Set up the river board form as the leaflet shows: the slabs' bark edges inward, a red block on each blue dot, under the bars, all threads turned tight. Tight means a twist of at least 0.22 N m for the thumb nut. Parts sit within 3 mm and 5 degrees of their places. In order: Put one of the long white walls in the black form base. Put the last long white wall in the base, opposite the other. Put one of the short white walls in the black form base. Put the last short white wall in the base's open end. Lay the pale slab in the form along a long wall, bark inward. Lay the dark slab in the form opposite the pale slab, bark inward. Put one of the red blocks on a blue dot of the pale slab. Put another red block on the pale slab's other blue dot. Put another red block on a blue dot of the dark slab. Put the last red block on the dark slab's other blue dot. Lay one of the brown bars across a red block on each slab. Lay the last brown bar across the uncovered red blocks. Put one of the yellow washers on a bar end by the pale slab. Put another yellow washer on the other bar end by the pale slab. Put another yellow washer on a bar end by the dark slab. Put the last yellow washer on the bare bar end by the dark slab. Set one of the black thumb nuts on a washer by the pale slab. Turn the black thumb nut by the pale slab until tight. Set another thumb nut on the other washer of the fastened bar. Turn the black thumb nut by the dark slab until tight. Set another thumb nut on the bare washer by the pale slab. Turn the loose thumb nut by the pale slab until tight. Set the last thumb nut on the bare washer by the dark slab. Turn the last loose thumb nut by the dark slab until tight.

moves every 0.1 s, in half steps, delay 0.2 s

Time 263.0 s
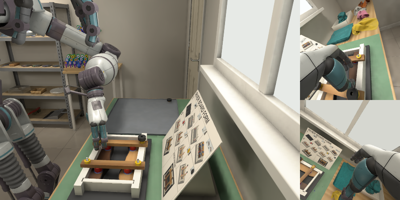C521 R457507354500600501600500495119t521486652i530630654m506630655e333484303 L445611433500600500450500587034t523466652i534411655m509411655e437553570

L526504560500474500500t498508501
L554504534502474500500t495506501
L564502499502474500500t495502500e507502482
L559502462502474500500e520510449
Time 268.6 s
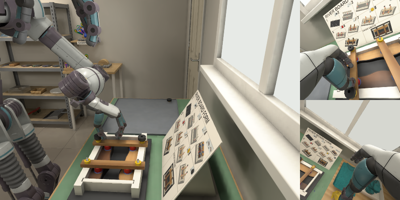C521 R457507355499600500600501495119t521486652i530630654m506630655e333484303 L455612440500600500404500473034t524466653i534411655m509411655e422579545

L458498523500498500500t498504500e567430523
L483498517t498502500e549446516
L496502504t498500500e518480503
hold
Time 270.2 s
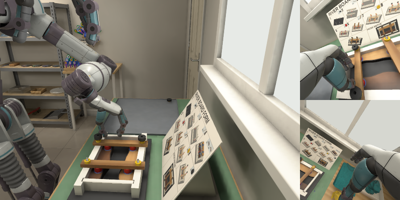C521 R457507355499600500600501495119t521486652i530630654m506630655e333484303 L459612443499600501404499471037t521469653i534411655m509411655e434566550

L425502515t499507501e486518503
L450500525t497507501e491506515
Lt497503500e497500510
Lt498500500
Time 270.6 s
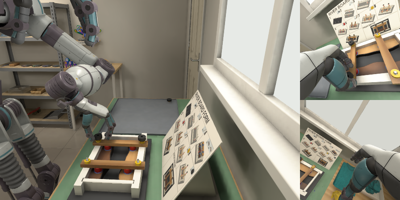C521 R456506355500600500600500495119t521486652i530630654m506630655e333484303 L445612443500600500405501470041t523473654i534411655m509411655e431570548

hold
hold
hold
L498500500
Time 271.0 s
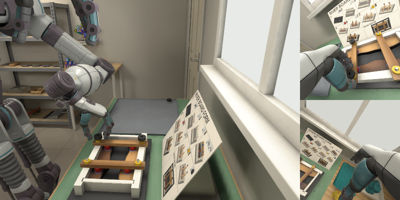C521 R457507355499600500600501495119t521486652i530630654m506630655e333484303 L446612443500600501405500470042t521473654i534411655m509411655e431569548

L500502500t500496500i500504500m500502500
Lt500493500i500507500m500505500
Li500507500m500505500
Lt500494500i500507500m500505500
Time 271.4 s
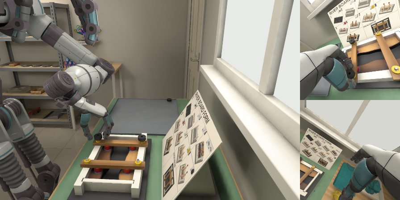C521 R457506355500600500600500495119t521486652i530630654m506630655e333484303 L445612443500600501405500470032t521468654i534416655m509415655e431569548

Lt500495500i500507500m500505500
Lt500500499i500507500m500505500
L500500500t500497499i499503499m500501499
Lt501487497i498506498m500504498
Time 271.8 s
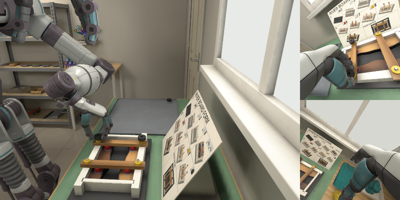C521 R457506355500600500600500495119t521486652i530630654m506630655e333484303 L445612443500600501405500470026t521466654i535422656m509419655e431569548

Lt502477494i498510496m500508496
Lt503471491i498514495m499512495
L500500500500508500500t503473491
L502498500500544500500e521462546
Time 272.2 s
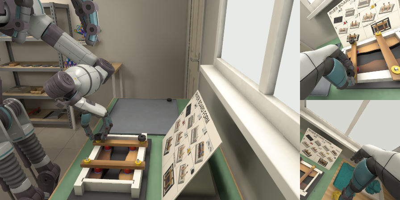C521 R457507355500600500600500495119t521486652i530630654m506630655e333484303 L445612443500600501405500470023t521464653i534423655m509419654e431570547

L502498500500584500500
L502498500498602502500e534410607
L502498500498606502500
L504498500498608502500e525400596
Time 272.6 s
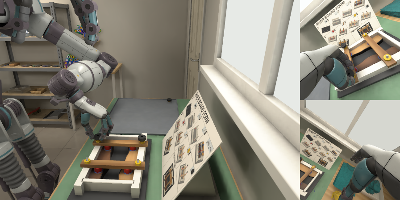C521 R456506355500600500600500495119t521486652i530630654m506630655e333484303 L445613443500600502404500528022t521464653i534424655m508420654e437558561

L504498498498608502500
L504498498496604504500e532386556
L502498498496598504500
L504496496496566504500
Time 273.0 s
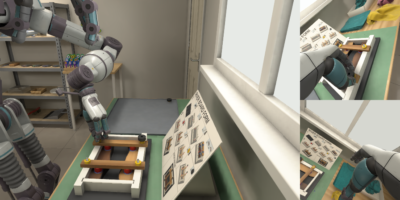C521 R456506355500600500600500495119t521486652i530630654m506630655e333484303 L445613443501600503443499582022t522465653i534424654m508421653e443536576

L504496494496528504500t501472491m500509497
hold
Lt498472491m500507497
L502496494500502500500
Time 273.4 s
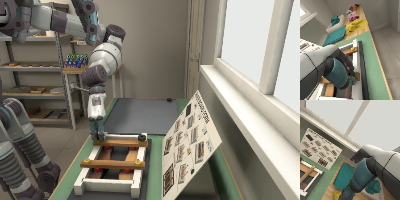C521 R457506355500600500600500495119t521486652i530630654m506630655e333484303 L445613443500600501470499595022t524465654i534424654m508422654e447525578

L502498494500520500500
L500498494500544500500e532422474
L498498494498556502500
L498498494498558502500t497472491
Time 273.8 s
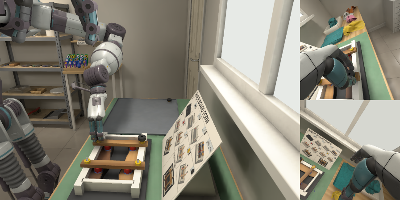C521 R457506355500600500600500495119t521486652i530630654m506630655e333484303 L445613443500600501484499599022t524465654i534423655m508422654e450518575

L498498494500552502500
L503498492500546502500
L503498492500544502500e508498476
L503496492500544500500t494472491i498511497e494556506
